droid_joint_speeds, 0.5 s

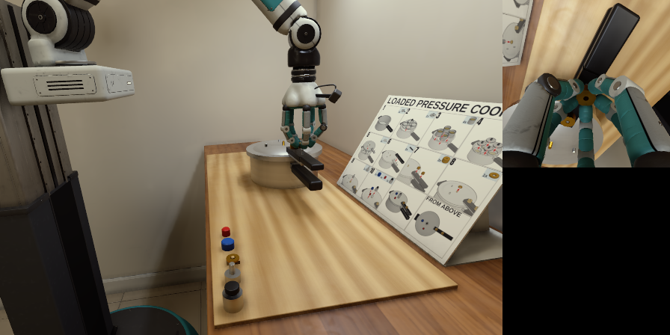R joints 14 46 92 0 42 -165, 628 -137 167, 0 0 -100, -88 48 0, 20, tips 0 -18 147, 17 -5 147, 10 14 146, -11 14 147, -17 -5 146. Torso joints 862. Base. Camera 375 -828 328, 16 94 -30, 98 -18 -4

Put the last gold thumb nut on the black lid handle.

[0.00, 0.02, -0.01, 0.00, -0.02, 0.00, 0.97, 0.000, 0.000, 0.000, 0.000, 0.000, 0.000, 0.000, 0.000, 0.000, 0.000, 0.000, 0.000, 0.000, 0.000, 0.000, 0.000, 0.000, 0.000, 0.000]
